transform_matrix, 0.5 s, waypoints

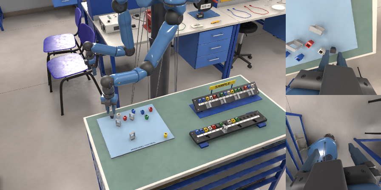R 271 -400 -7, 0 0 -100, -42 -91 0, 94. L 626 96 66, 0 0 -100, 44 -90 0, 27. Base. Camera 1506 953 1148, -64 -45 -62, -56 83 -3
right matrix: 0.906 -0.424 -0.001 0.271 -0.424 -0.906 -0.002 -0.400 0.000 0.003 -1.000 -0.007; gripper: 0.094
left matrix: 0.899 0.438 -0.003 0.626 0.438 -0.899 0.001 0.096 -0.002 -0.002 -1.000 0.066; gripper: 0.027
base: 0.000 0.000 0.000

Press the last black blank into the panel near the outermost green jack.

left matrix: 0.899 0.437 -0.003 0.626 0.437 -0.899 0.001 0.096 -0.002 -0.002 -1.000 0.038
